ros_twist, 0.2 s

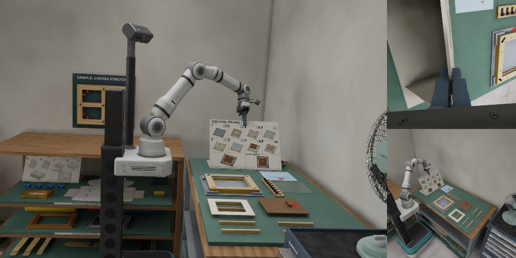R 609 155 262, -3 -50 -87, -3 -87 50, 3. Base. Camera 60 -1975 567, 11 98 -16, 99 -10 5

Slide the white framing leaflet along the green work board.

twist: {linear: {x: -0.005, y: 0.002, z: 0.007}, angular: {x: 0.00, y: 0.00, z: 0.02}}
gripper: {position: 0.000}
cmd_vel: {linear: {x: 0.000, y: 0.000}, angular: {z: 0.00}}
